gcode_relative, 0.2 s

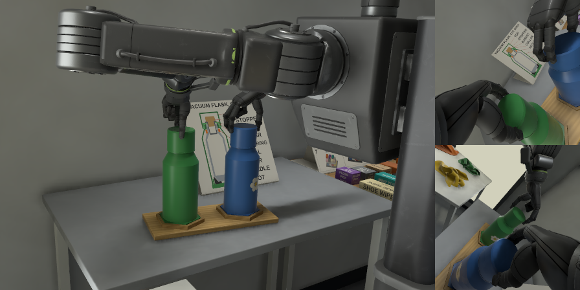R 411 -30 252, 4 -2 -100, 39 92 0, 61, tips 11 5 104, 19 78 105, 5 78 105, -8 36 47, -18 35 43. L 465 134 254, 2 0 -100, -86 51 -1, 61, tips 11 -5 104, 20 -78 105, 5 -78 105, -9 -37 47, -19 -35 43. Base. Camera -402 738 501, 74 -62 -26, -63 -77 3

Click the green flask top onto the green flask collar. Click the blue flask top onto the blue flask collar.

T1 G91 G1 X0.3 Y-0.3 Z10.2 A0.0 B0.0 C0.0 S45.7
T1 M100 (thumb) 0.1 -4.6 2.6
T1 M100 (index) 0.4 2.7 0.5
T1 M100 (middle) -0.7 2.9 1.6
T2 G91 G1 X0.6 Y0.0 Z9.2 A0.0 B0.0 C0.0 S46.1
T2 M100 (thumb) -1.6 9.1 4.9
T2 M100 (index) 0.4 -4.9 0.9
T2 M100 (middle) -0.1 -5.0 1.9
